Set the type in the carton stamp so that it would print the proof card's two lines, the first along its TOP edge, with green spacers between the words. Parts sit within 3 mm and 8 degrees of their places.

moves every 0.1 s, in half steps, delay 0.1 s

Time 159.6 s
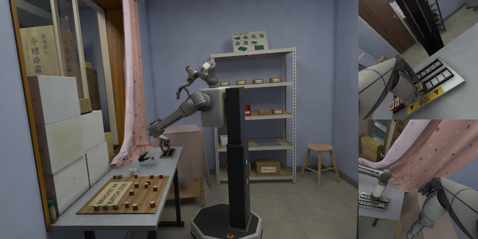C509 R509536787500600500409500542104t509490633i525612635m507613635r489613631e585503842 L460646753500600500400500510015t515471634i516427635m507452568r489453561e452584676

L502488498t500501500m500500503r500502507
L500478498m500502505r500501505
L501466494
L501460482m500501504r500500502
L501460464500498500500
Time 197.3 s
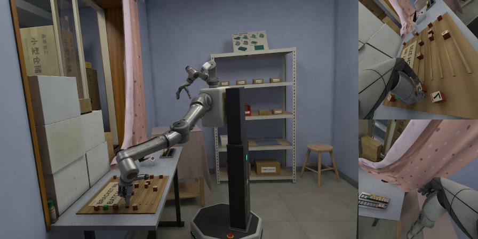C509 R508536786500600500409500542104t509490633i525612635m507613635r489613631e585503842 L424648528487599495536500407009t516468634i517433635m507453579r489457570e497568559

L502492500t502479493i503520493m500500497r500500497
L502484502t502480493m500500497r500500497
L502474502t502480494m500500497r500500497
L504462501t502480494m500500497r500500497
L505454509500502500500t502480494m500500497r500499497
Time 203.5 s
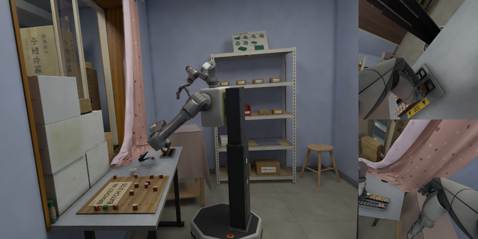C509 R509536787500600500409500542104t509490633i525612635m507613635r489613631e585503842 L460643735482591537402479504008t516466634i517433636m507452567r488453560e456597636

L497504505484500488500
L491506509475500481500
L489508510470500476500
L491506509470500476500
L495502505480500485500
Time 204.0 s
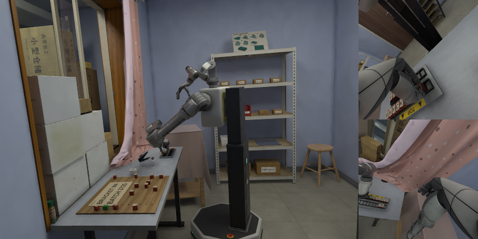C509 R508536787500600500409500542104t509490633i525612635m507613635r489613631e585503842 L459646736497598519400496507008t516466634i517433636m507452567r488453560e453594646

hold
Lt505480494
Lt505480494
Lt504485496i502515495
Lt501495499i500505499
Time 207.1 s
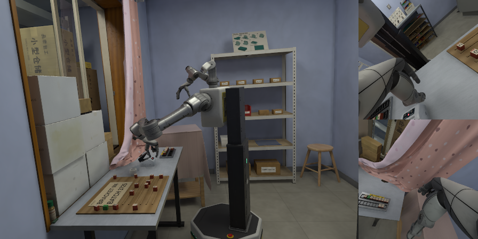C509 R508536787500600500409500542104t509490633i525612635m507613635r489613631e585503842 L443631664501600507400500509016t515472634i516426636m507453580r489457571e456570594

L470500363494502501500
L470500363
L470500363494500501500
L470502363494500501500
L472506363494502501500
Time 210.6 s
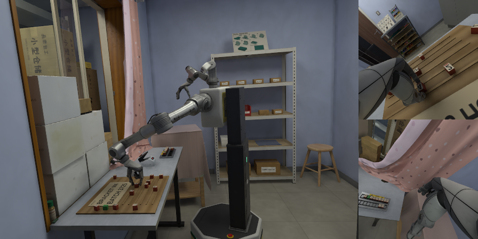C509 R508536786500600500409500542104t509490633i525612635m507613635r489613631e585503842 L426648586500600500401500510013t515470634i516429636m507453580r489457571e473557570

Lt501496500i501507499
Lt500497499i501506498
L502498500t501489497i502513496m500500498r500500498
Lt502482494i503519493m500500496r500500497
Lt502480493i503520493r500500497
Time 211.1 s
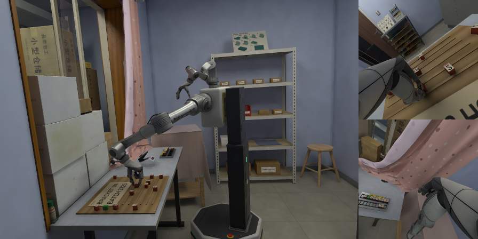C509 R508536787500600500409500542104t509490633i525612635m507613635r489613631e585503842 L426648586500600500401500510008t516468634i517433636m507453579r489457570e473557570

L502494500t502480494i503520493m500500497r500500497
L502486502t502481494m500500497r500500497
L502474502t502481494m500500497r500500497
L502462502t502481494m500500497r500499497
L505454507t502480494m500500497r500499497
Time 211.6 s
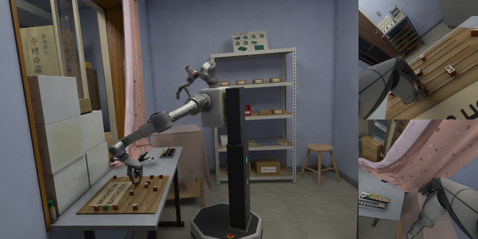C509 R508536786500600500409500542104t509490633i525612635m507613635r489613631e585503842 L426644586500600500401500510008t516467634i517433636m507453574r489456565e473555569

L507452519t502480494m500500497r500499497
L512456541502498500500t502480494m500500497
L518464570504498501500t502481494m500500497r500499498
L526476595507500503500t502481494m500499498
L531488613507500505500t502481494r500498499
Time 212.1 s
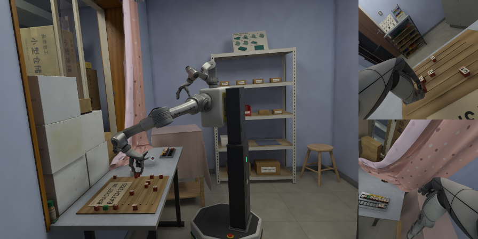C509 R508536786500600500409500542104t509490633i525612635m507613635r489613631e585503842 L428634597498600502400498510008t516467634i517433636m507453569r489455561e474548567

L533496625507500505500t502481494m500499499
L533498629509500505500t502481494
L533498631509500505500t502481494
L533498631509498505500t502481494e469540537
L533500631509498505500t502481494
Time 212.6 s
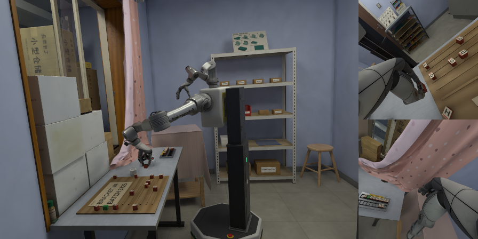C509 R508536787500600500409500542104t509490633i525612635m507613635r489613631e585503842 L436633631493600507401493510008t516467634i517433636m507452568r489453560e470555572

L533500631509500505500t502481494
L533498631509500505500t502481494
L533498631509500505500t502480494
L533500629509500505500t502480494
L535500628509500505500t502481494
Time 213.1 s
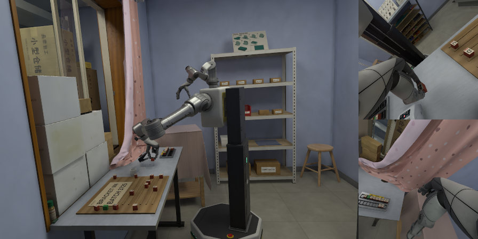C509 R508536787500600500409500542104t509490633i525612635m507613635r489613631e585503842 L444633666489599513401488509008t516467634i517433636m507452568r489453560e461568586

L535498628509500505500t502481494
L535498626509500505500t502481494
L533498627509500505500t502480494
L533498627509498507500t502480494
L533498625509498507500t503481494
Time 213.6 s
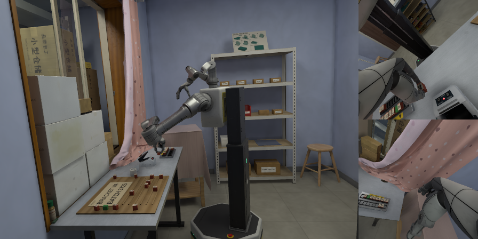C509 R508536787500600500409500542104t509490633i525612635m507613635r489613631e585503842 L452633702484597519402483508008t516467634i517433636m507452568r489453560e452581610

L532500619507500505500t503481494
L527500599507500505500t503481494
L521498576t503480494
L513500549505500503500t503480494
L505504523504500501500t503480494
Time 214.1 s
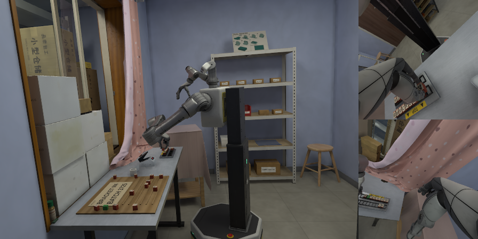C509 R509536787500600500409500542104t509490633i525612635m507613635r489613631e585503842 L459633730480595524403478506008t516467634i517433636m507452568r489453560e449588637

L503510506t503481494
L502514498
L502514498
L500512498
L500510498
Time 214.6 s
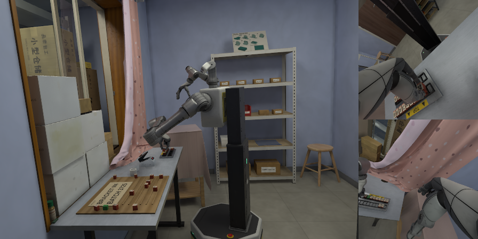C509 R509536787500600500409500542104t509490633i525612635m507613635r489613631e585503842 L459636731480595525403478506008t516467634i517433636m507452568r489453560e450589638

hold
hold
L502500498
hold
hold
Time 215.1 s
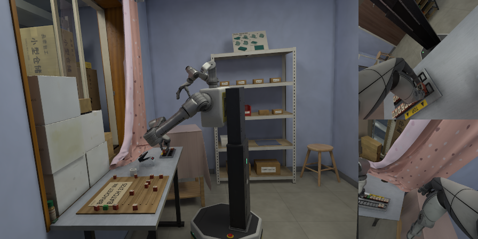C509 R509536787500600500409500542104t509490633i525612635m507613635r489613631e585503842 L459638731480595525403478506008t516467634i517433636m507452568r489453560e450590638

hold
hold
hold
L499498496
hold
L501498496
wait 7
L502510500498500500500
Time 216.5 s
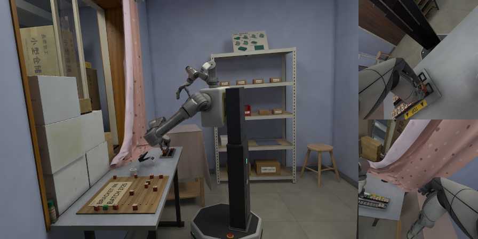C509 R509536787500600500409500542104t509490633i525612635m507613635r489613631e585503842 L459638731480595525403478506008t516467634i517433636m507452568r489453560e450590638

L502520502494498501500
L503520504
L502516502
L502512498
L501506496
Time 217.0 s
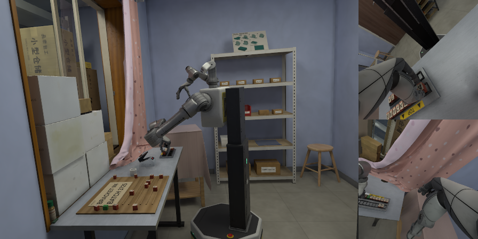C509 R508536787500600500409500542104t509490633i525612635m507613635r489613631e585503842 L459642731480595522403478506008t516467634i517433636m507452568r489453560e451591640

L503502495
L505502493
hold
L500502498495500497500
L497506505484500488500
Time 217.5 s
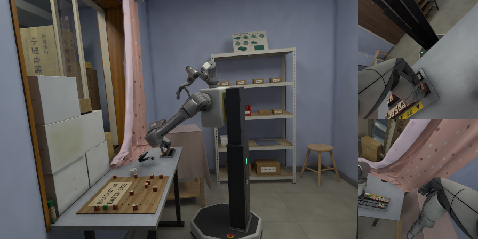C509 R508536787500600500409500542104t509490633i525612635m507613635r489613631e585503842 L460643731480596522403478506008t516467634i517434636m507452568r489453560e452592639

L493508509475500479500
L492510511470500476500
L492508511470500476500t504480493i503519493
L495502507480500485500
hold
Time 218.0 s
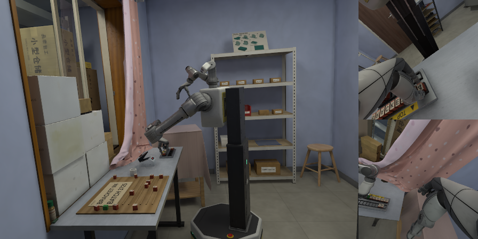C509 R508536787500600500409500542104t509490633i525612635m507613635r489613631e585503842 L458646733499600499400499509008t516467634i517433636m507452568r489453560e450589653

hold
Lt503485495i502515495
Lt501495499i501505499
Lt500501500i500499500
hold
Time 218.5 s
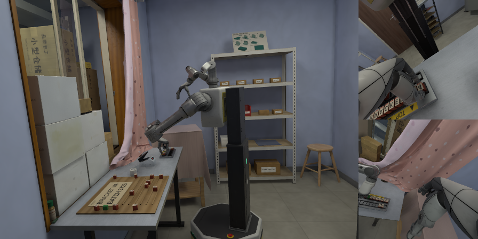C509 R509536787500600500409500542104t509490633i525612635m507613635r489613631e585503842 L458646733499600497400500509009t516467634i517433636m507452568r489453560e450588656

Li500499500
Lt500501500
Lt500503500i500498500
Lt499505500i499494499m500501504r500501503
Li499495499m500501506r500503506
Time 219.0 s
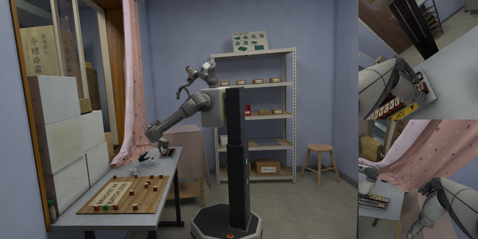C509 R509536787500600500409500542104t509490633i525612635m507613635r489613631e585503842 L458646733499600497400500509014t515470634i517430636m507452568r489453560e450588656

Lt500501500i499497500m500500506r500503507
Lm499500507r500502507
L501492496i500501500m499500502
L501482496m500500502r500500503
L499466494m500500502
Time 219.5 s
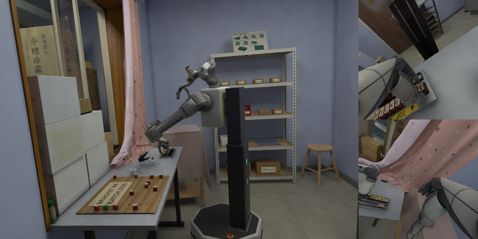C509 R509536787500600500409500542104t509490633i525612635m507613635r489613631e585503842 L458645732499600497400500509017t515472634i516426635m507453576r489457570e450588656

L495454491502498500500
L484442476502490500500m500500502
L471434456504480499500m500500502
L453432430506470499500m500500502
L438434410506460499500
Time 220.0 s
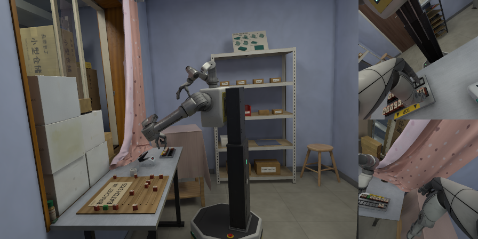C509 R509536787500600500409500542104t509490633i525612635m507613635r489613631e585503842 L454631726499600500400499498017t515472634i516426635m507453579r489456571e446583647

L428440397506454499500
L425448392508452501500
L423462390508450501500
L423478390507450503500
L425498392507452503500
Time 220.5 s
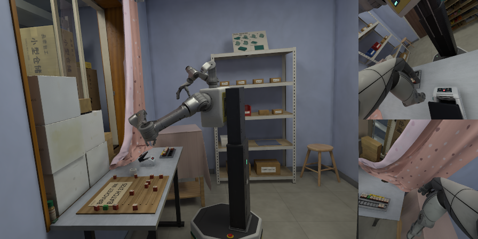C509 R509536787500600500409500542104t509490633i525612635m507613635r489613631e585503842 L434617698497600506410500456017t515472634i516426635m507453580r489456571e448575613

L425512392507452505500
L425524392507450505500
L426530394505450507500
L426534394505452507500
L426538394503452508500
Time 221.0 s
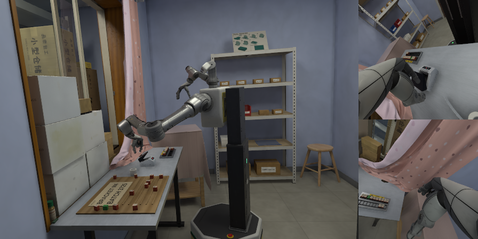C509 R508536787500600500409500542104t509490633i525612635m507613635r489613631e585503842 L413622669489599509440500420017t515472634i516426635m507453580r489456571e461571587

L428542395503452510500
L428542395503452510500
L428540395501452510500e528500474
L431538401499452510500e520504483
L439534416499458508500e515510492
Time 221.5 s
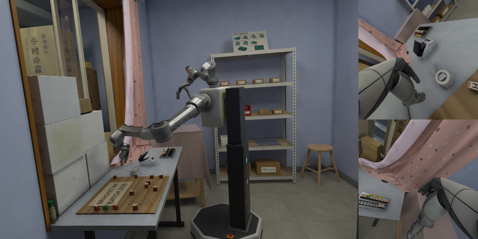C509 R508536787500600500409500542104t509490633i525612635m507613635r489613631e585503842 L393633640479598505480500402017t515472634i516426635m507453580r489456571e471570576

L454530434499468508500e510512497
L470524458499478506500e504510501
L485518478501488504500
L495512493
L500506500498498502500
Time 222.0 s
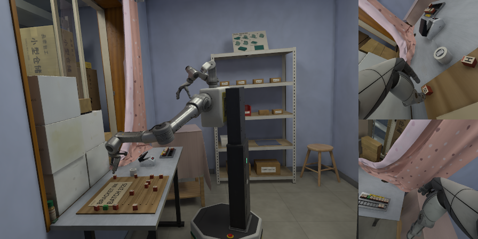C509 R508536786500600500409500542104t509490633i525612635m507613635r489613631e585503842 L383641626474597500503501400017t515472634i516426635m507453580r489456571e474573575

L502502502
hold
hold
L502498502
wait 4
L505496503
